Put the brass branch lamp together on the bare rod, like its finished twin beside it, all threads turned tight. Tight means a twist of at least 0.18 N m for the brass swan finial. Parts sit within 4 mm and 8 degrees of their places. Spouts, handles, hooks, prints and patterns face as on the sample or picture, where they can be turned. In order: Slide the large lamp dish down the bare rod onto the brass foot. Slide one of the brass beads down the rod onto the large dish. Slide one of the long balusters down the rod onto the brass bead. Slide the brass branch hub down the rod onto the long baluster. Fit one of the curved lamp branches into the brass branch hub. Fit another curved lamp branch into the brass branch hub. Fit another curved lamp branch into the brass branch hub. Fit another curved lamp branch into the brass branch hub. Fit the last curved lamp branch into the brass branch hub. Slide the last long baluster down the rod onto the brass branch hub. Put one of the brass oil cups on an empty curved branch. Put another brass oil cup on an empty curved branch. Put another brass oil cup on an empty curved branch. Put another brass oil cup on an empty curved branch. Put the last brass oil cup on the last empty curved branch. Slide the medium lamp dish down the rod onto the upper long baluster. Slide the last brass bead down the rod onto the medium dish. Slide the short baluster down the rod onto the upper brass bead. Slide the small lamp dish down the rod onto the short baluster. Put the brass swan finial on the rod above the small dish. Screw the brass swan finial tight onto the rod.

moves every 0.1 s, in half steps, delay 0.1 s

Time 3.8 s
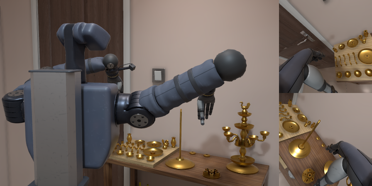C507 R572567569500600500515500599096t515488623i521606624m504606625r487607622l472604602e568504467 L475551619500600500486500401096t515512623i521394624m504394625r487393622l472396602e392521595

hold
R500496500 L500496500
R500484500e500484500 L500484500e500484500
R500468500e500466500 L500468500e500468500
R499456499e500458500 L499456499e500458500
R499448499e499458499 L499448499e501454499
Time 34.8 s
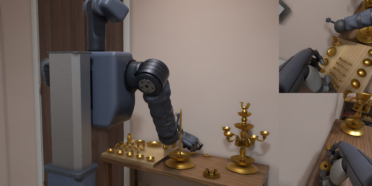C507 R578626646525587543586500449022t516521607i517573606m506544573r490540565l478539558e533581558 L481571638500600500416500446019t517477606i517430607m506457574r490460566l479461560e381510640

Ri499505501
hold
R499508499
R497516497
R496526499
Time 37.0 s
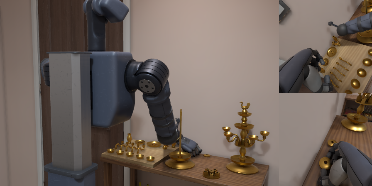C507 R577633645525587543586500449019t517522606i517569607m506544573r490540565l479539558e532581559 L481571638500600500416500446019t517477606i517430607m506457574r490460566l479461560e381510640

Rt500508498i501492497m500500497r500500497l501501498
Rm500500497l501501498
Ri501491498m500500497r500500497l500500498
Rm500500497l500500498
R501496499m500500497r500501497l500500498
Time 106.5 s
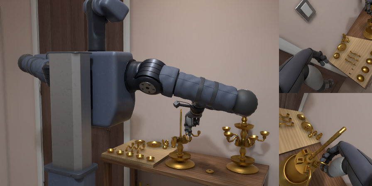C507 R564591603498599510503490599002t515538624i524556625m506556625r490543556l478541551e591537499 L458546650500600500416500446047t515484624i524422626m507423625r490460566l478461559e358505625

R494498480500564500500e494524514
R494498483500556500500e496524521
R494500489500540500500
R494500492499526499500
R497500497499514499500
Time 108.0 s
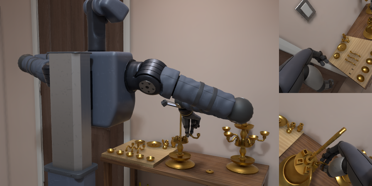C507 R563591599504599510553489584002t514538624i524555625m506556625r490543556l478541551e589545503 L458546650500600500416500446047t515484624i524422626m507423625r490460566l478461559e358505625

R499500499t501506498i499497499m500497499
Rt500499500i500501500m500501500
Rt500498500i500502500m500502500
Rt500498500i500503500m500503500
Rt500497500i500504500m500504500
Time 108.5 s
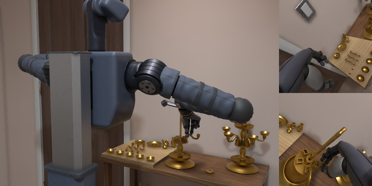C507 R562591598504599510553489584007t514536625i524557625m506558626r490543556l478541551e589545503 L458546650500600500416500446047t515484624i524422626m507423625r490460566l478461559e358505625

Rt500494500i500506500m500506500r500499504l500500502
Rt501495500i500504500r500499503l500499503
Rr500498506l501498506
Rr500499504
Rl500500503
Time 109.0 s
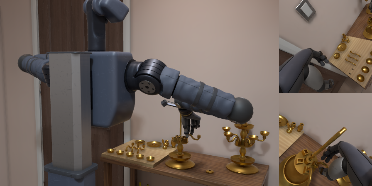C507 R562591598504599510553489584019t515530625i524563625m506564626r490541561l479540556e589545503 L458546650500600500416500446047t515484624i524422626m507423625r490460566l478461559e358505625

R500490500r500500502l500500502
R500476500r500500502l500500502
R499452504r500500502
R499428510499498501500r500500502
R496406516499494501500
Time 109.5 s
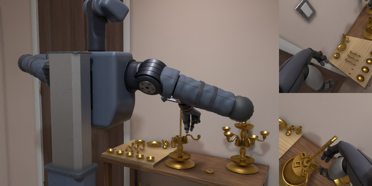C507 R562583599504599510552489584019t515530625i524563625m506564626r490541565l479539559e590543504 L458546650500600500416500446047t515484624i524422626m507423625r490460566l478461559e358505625

R494390520500494500500
R490382521500492500500
R484382521499488501500e510464555
R479384521499482501500
R470386521500478500500
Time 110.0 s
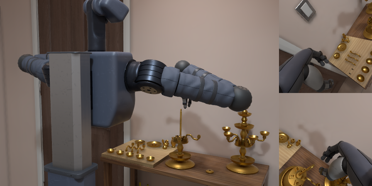C507 R559552605503600510545490589019t515530625i524563625m506564626r490541566l479540559e593536515 L458547650500600500416500446047t515484624i524422626m507423625r490460566l478461559e358505625

R455396520500468503500
R441410517500460503500
R429434511499452501500
R417458504499446501500
R411484496499444504500
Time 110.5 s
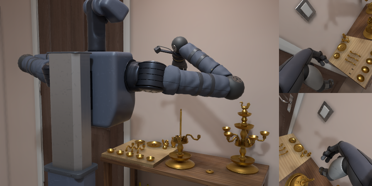C507 R541528609497600509504492600019t515530625i524563625m506564626r490541566l479540559e591527535 L458546650500600500416500446047t515484624i524422626m507423625r490460566l478461559e358505625

R410504486499444504500
R407522477497446503500
R407534472497450503500
R411550470497454503500
R414562473499456501500
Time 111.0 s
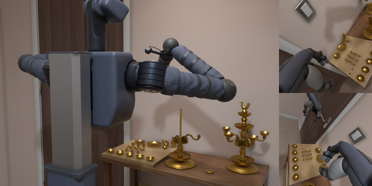C507 R518533603492600504460493591019t515530625i524563625m506564626r490541566l479540559e588531543 L458546650500600500416500446047t515484624i524422626m507423625r490460566l478461559e358505625

R418576483499458501500
R425588498497462503500
R438596517497470503500
R450600535499474501500
R460602551500478500500
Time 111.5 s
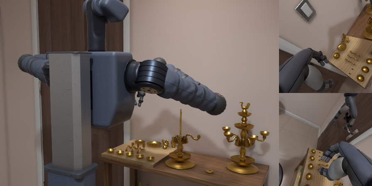C507 R498556603490600498431494572019t515530625i524563625m506564626r490541566l479540559e580546549 L458546650500600500416500446047t515484624i524422626m507423625r490460566l478461559e358505625

R469600562500484500500
R476596569500486500500
R481594575500488500500
R486594579501490501500
R489592582501490501500
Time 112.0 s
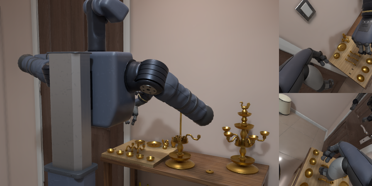C507 R489586623490599496420495559019t515530625i524563625m506564626r490541566l479540559e566560556 L458546650500600500416500446047t515484624i524422626m507423625r490460566l478461559e358505625

R491590582501492499500
R491588582501494499500
R493582575500494500500
R496570566500494500500
R498550549503496500500
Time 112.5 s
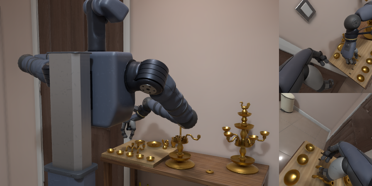C507 R486609643491599494415495553019t515530625i524563625m506564626r490541566l479540559e551565567 L458547650500600500416500446047t515484624i524422626m507423625r490460566l478461559e358505625

R500528531503498500500
R501512516
hold
R501500501
hold
hold
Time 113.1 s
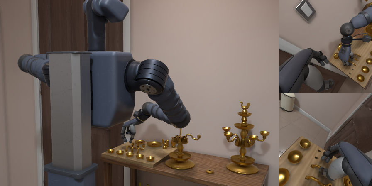C507 R486613648491599495415495552019t515530625i524563625m506564626r490541566l479540559e547565569 L458546650500600500416500446047t515484624i524422626m507423625r490460566l478461559e358505625

R501506499
R503514497500502500500
R501524499
R500530500
R500528500
R499520499
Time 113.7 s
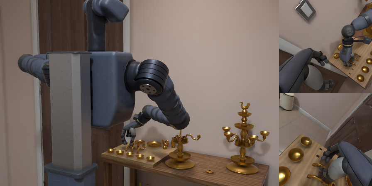C507 R486618648491599495415495552019t515530625i524563625m506564626r490541566l479540559e546567568 L458546650500600500416500446047t515484624i524422626m507423625r490460566l478461559e358505625

R499510499
hold
hold
Rt500506500i500496501m500495500
hold
Rt500506500i500495500m500494500
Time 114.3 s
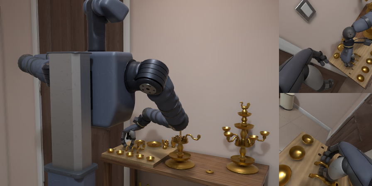C507 R486621647491599495415495552017t515531625i524562625m506563626r490541566l479540559e545568568 L458546650500600500416500446047t515484624i524422626m507423625r490460566l478461559e358505625

Rt500506500i500493500m500494500
Rt500505500i500493500m500494500
Rt500501499m500499499
Rt501508497i499497498m500497498
Rt501514495i498495497m500495497r500500497l500500498
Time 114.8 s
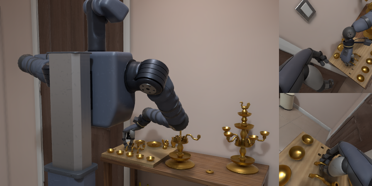C507 R486621647491599495415494552005t515536625i525555627m506556626r490541566l479540559e545567568 L458546650500600500416500446047t515484624i524422626m507423625r490460566l478461559e358505625

Rt502519493i498493496m499493496
Ri498492497r500500497l501500497
Rm499493497r500500497
Rt502516494i498491497l501501498
Rr500500497l500501498
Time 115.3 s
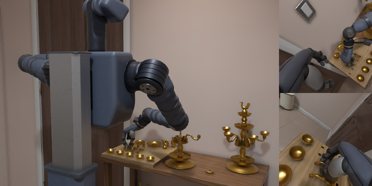C507 R486621647491599495415495552003t515538624i524556626m506556625r490541562l479540556e545568568 L458546650500600500416500446047t515484624i524422626m507423625r490460566l478461559e358505625

hold
Rr500501497l500500498
hold
Rr499501498l500501498
R500496500503500497500
R499494499504500496500
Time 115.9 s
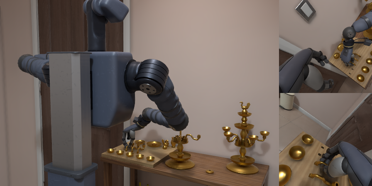C507 R486621647491599495415495552003t515538624i525556626m506556625r490542557l479541553e545568568 L458546650500600500416500446047t515484624i524422626m507423625r490460566l478461559e358505625

R500488497r500501499l500501499
R500484497501500499500
R501480499e513490501
R501478499e511488503
R501470496e513490499
